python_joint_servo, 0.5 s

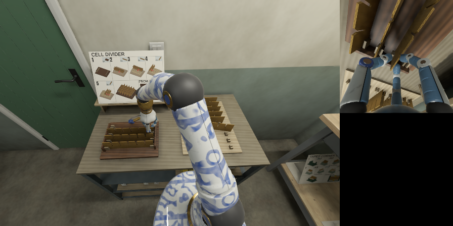R joints -26 36 5 96 -3 48 32, 486 242 84, -1 1 -100, 100 -2 -1, 19, tips 0 -19 147, 14 9 146, -14 9 146. Torso joints 539. Base. Head -3 49. Camera 18 147 741, 66 -3 -75, -5 -100 0
arm.servo_j([-0.449, 0.636, 0.081, 1.683, -0.046, 0.830, 0.562])
arm.gripper.move(0.019)
arm.move_thumb(0.000, -0.019, 0.147)
arm.move_index(0.014, 0.009, 0.146)
arm.move_middle(-0.014, 0.009, 0.146)
torso.move(0.539)
base.move(0.000, 0.000, 0.000)
head.move(-0.051, 0.850)

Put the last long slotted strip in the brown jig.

arm.servo_j([-0.401, 0.515, 0.081, 1.695, -0.033, 0.936, 0.518])
arm.gripper.move(0.020)
arm.move_thumb(0.000, -0.018, 0.147)
arm.move_index(0.015, 0.009, 0.146)
arm.move_middle(-0.015, 0.009, 0.146)
